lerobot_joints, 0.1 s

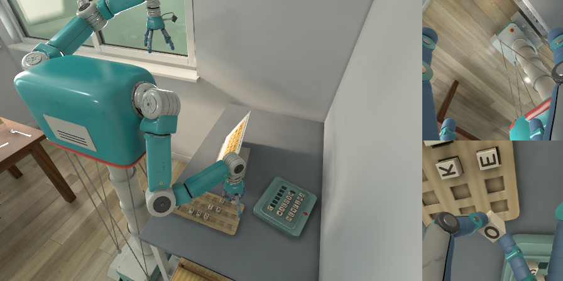R joints -32 6 41 123 23 -100 18, 82 -526 85, 0 -7 -100, 55 -83 6, 19, tips 0 -16 123, 90 0 114, 0 17 124, -94 0 111. L joints 113 23 -63 70 -71 107 -14, 418 -16 568, 0 0 -100, 0 -100 0, 126, tips 0 73 123, 73 0 123, 0 -73 123, -73 0 123. Torso joints 674. Base. Camera -476 -656 894, 70 30 -65, 39 -92 0
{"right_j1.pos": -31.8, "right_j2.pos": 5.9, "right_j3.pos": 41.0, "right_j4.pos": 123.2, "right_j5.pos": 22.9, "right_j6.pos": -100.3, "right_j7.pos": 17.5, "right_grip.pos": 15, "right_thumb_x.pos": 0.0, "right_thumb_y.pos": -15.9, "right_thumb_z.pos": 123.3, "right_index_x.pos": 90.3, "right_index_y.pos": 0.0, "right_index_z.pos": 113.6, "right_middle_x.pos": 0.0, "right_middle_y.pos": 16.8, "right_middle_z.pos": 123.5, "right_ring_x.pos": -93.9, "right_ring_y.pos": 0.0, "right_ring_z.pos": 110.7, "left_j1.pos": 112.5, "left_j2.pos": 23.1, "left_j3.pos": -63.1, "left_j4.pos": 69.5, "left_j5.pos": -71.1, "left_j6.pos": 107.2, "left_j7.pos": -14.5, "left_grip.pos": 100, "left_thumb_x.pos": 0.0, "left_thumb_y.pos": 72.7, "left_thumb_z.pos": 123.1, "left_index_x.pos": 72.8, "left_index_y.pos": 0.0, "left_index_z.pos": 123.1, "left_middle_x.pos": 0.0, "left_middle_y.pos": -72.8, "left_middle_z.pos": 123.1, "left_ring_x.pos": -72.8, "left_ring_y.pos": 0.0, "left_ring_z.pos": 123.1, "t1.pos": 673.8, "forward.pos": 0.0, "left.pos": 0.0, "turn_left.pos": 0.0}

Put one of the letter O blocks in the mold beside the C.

{"right_j1.pos": -25.6, "right_j2.pos": 9.3, "right_j3.pos": 45.0, "right_j4.pos": 116.9, "right_j5.pos": 20.8, "right_j6.pos": -101.5, "right_j7.pos": 23.7, "right_grip.pos": 4, "right_thumb_x.pos": 0.0, "right_thumb_y.pos": -13.5, "right_thumb_z.pos": 122.6, "right_index_x.pos": 93.9, "right_index_y.pos": 0.0, "right_index_z.pos": 109.9, "right_middle_x.pos": 0.0, "right_middle_y.pos": 13.1, "right_middle_z.pos": 122.8, "right_ring_x.pos": -93.8, "right_ring_y.pos": 0.0, "right_ring_z.pos": 110.8, "left_j1.pos": 112.6, "left_j2.pos": 23.1, "left_j3.pos": -63.1, "left_j4.pos": 69.4, "left_j5.pos": -71.1, "left_j6.pos": 107.2, "left_j7.pos": -14.5, "left_grip.pos": 100, "left_thumb_x.pos": 0.0, "left_thumb_y.pos": 72.7, "left_thumb_z.pos": 123.1, "left_index_x.pos": 72.8, "left_index_y.pos": 0.0, "left_index_z.pos": 123.1, "left_middle_x.pos": 0.0, "left_middle_y.pos": -72.8, "left_middle_z.pos": 123.1, "left_ring_x.pos": -72.8, "left_ring_y.pos": 0.0, "left_ring_z.pos": 123.1, "t1.pos": 673.8, "forward.pos": 0.1, "left.pos": -0.1, "turn_left.pos": 0.0}
